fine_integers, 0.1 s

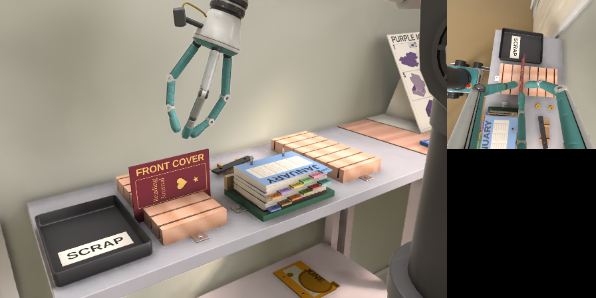R 496 -14 940, 6 38 -92, 92 -38 -9, 21, tips 0 -17 199, 14 9 200, -15 9 199. Base. Camera -93 255 1144, 81 -47 -35, -51 -86 -2
49631,-1415,93984,-23605,-15545,-3850,2089,0,-1687,19936,1419,868,19981,-1458,879,19925,0,0,0

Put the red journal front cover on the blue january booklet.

50081,-193,93520,-23233,-18155,-2528,2102,0,-1650,19931,1422,879,19976,-1468,875,19920,0,-5,0
